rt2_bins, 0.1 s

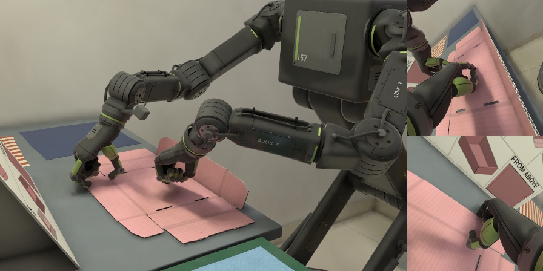R 647 -89 10, -13 1 -99, 99 1 -13, 26, tips 17 17 107, 17 73 107, 6 44 74, -10 40 66, -21 39 60. L 509 28 8, 0 -3 -100, -18 98 -3, 0, tips 33 -78 94, 30 -110 121, 5 -40 64, -10 -37 58, -22 -38 55. Base. Camera 981 828 438, -53 -79 -31, -84 54 3

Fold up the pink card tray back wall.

0 128 128 130 128 128 128 189 128 128 128 128 130 128 128 128 128 128 128 128 128 128 128 128 128 128 128 128 128 255 128 128 128 128 128 127 128 128 128 128 128 128 128 128 128 128 128 128
